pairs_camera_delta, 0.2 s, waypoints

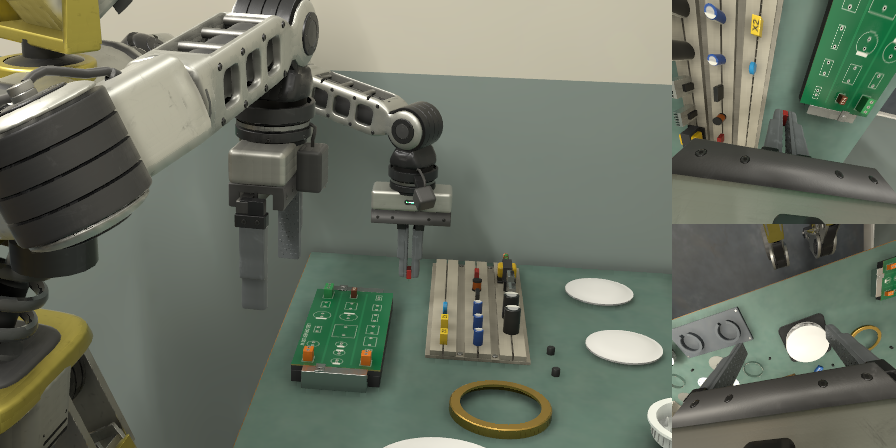R -55 39 915, -2 94 33, 20 -32 93, 110. L 105 63 1492, -1 94 34, -99 -5 10, 6. Base. Camera 1411, 2 -94 -33

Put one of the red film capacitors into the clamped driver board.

L: position x=-40 y=+14 z=-41 rotation rx=-0.3 ry=-0.2 rz=+0.2 grip=-6 | base forward=+0 left=+0 turn_left=+0.0
